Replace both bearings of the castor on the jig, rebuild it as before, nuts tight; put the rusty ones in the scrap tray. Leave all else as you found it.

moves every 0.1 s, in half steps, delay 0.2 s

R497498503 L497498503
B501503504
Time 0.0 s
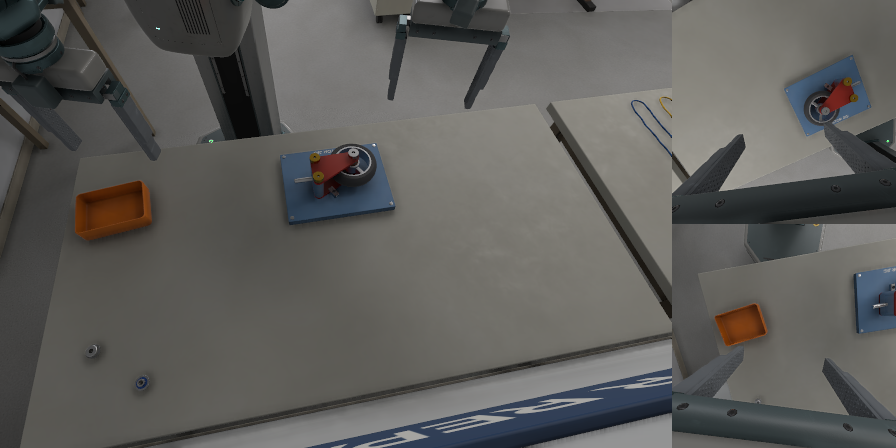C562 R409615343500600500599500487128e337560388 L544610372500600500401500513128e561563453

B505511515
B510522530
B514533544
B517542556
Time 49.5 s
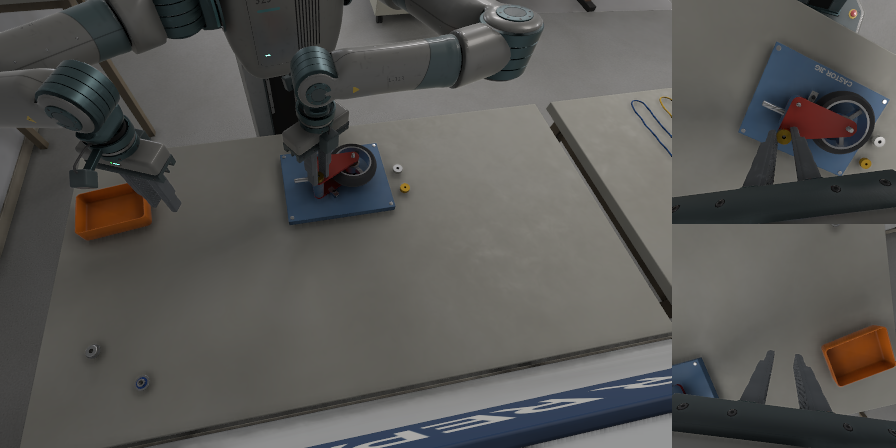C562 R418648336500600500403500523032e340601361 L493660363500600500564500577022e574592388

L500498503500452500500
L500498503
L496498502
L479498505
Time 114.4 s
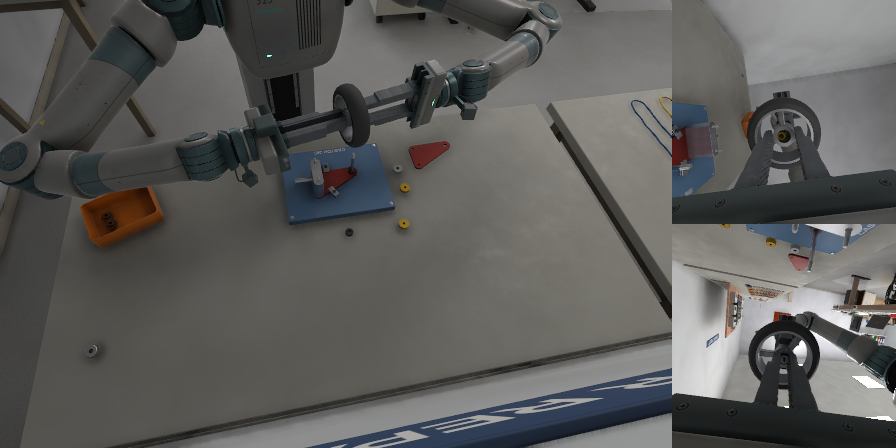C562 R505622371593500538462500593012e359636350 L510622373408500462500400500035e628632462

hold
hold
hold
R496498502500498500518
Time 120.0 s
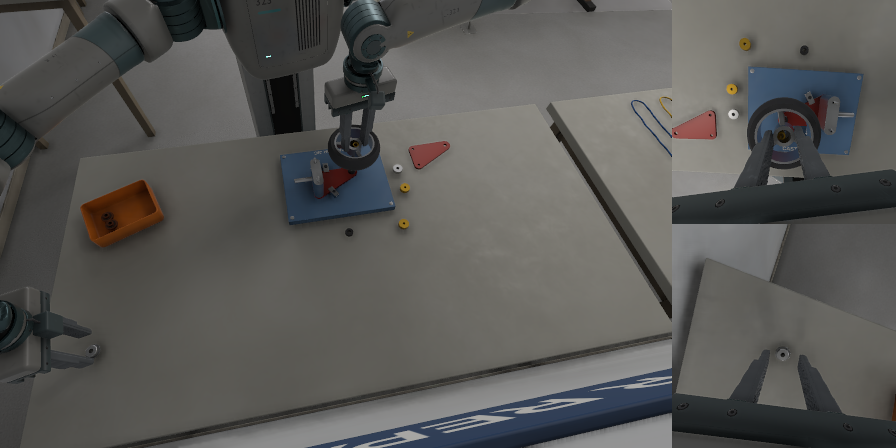C562 R384675272500600500462500593046e351615351 L513651380500600501408500462035e591566409

L501504501
L501508501
L503506503
hold
L500498503497500500500
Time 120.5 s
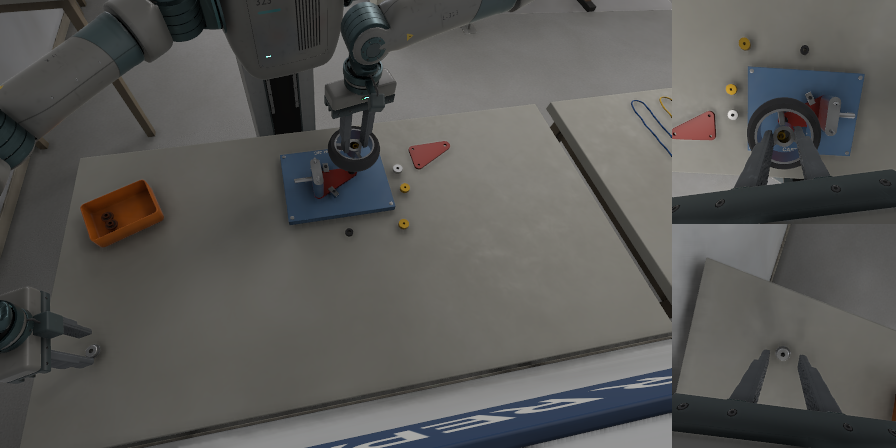C562 R384674272500600500462500593046e352615351 L513652379500600501408500462035e591567408

hold
hold
hold
hold
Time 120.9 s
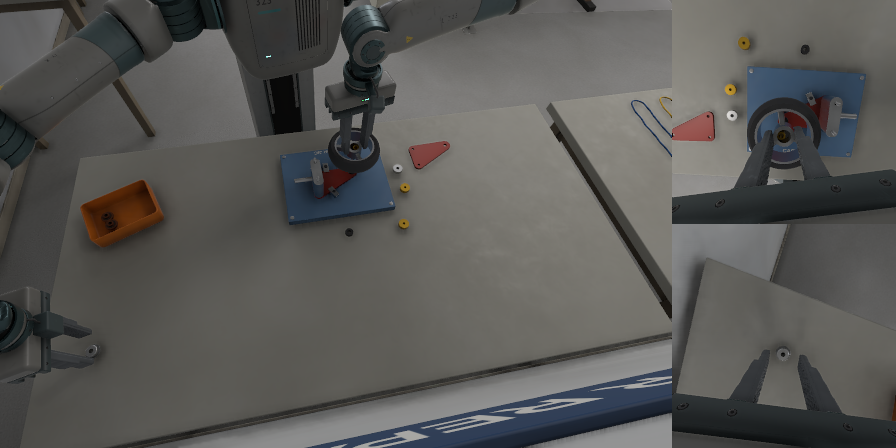C562 R384674272500600500462500593046e352615351 L513654380500600500408500462035e591567408

hold
hold
hold
L499502501
L499510501
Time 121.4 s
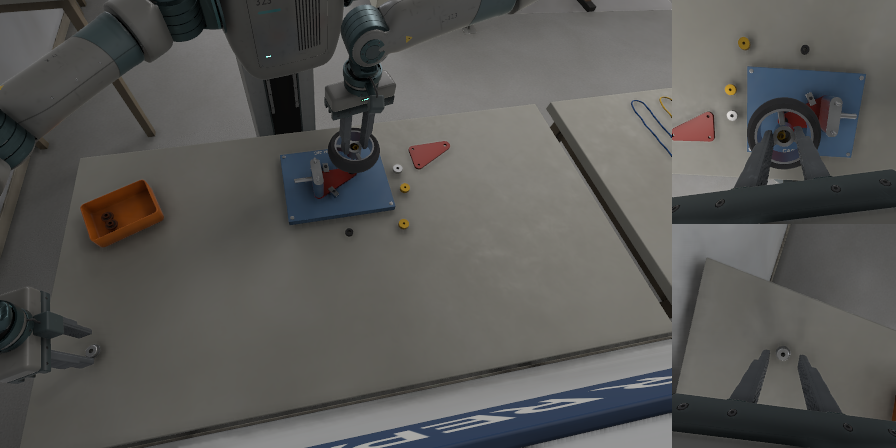C562 R384674272500600500462500593046e352615351 L513653380500600500408500462035e591567408

L499516501
L501516501
L501510501
hold
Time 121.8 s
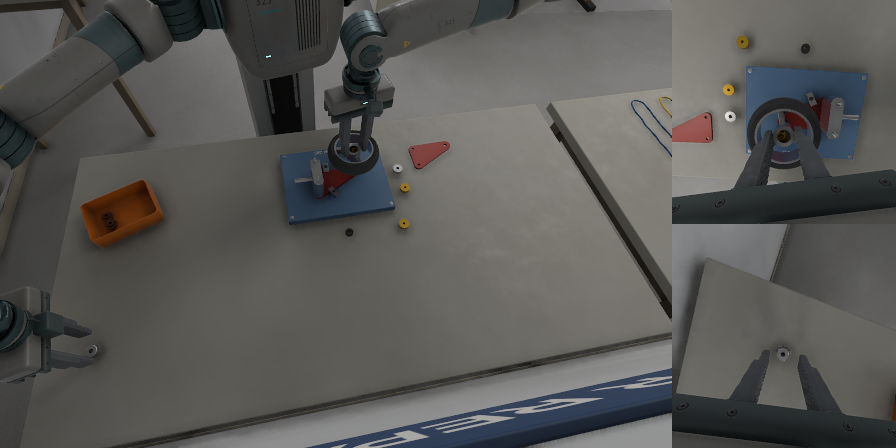C562 R384674272500600500462500593046e352615351 L513656379500600500408500462035e591568407

hold
hold
L500506503
L500520503
L500536503
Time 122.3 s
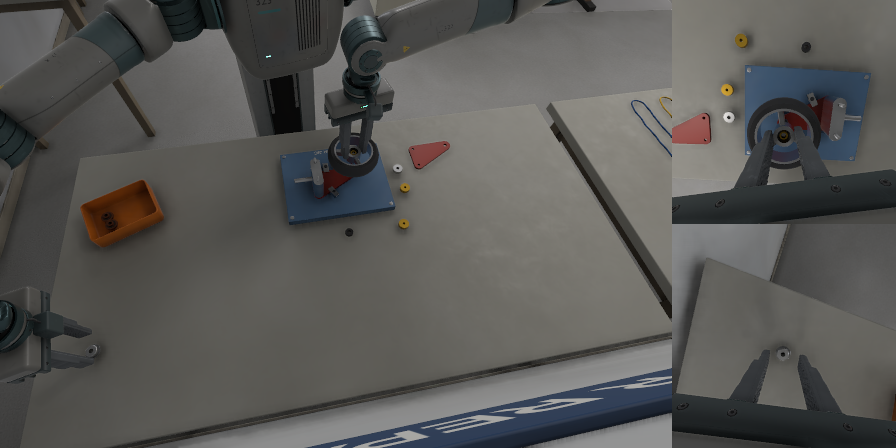C562 R384674272500600500462500593046e352615351 L513658380500600500408500462035e591570407

L500542500
L500538500e497524486
L500526500e498518490
L500512503e497510494
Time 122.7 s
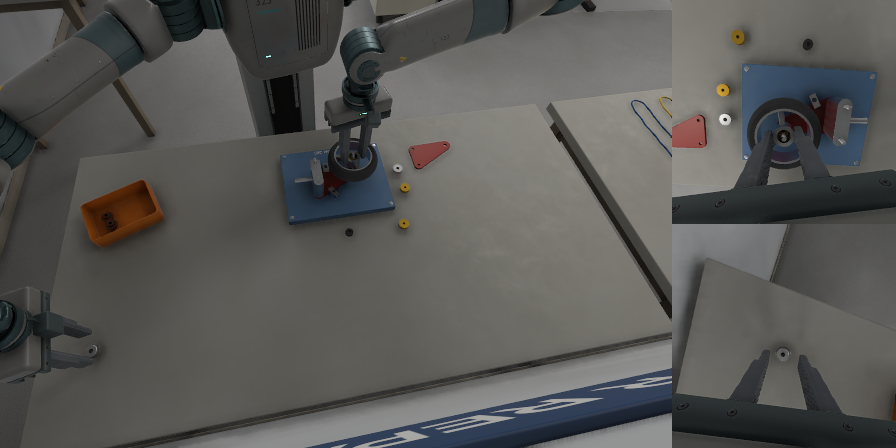C562 R384674272500600500462500593046e352615351 L513664380500600500408500462035e591573405

L500508503500500500513e500506497
hold
hold
L501500501
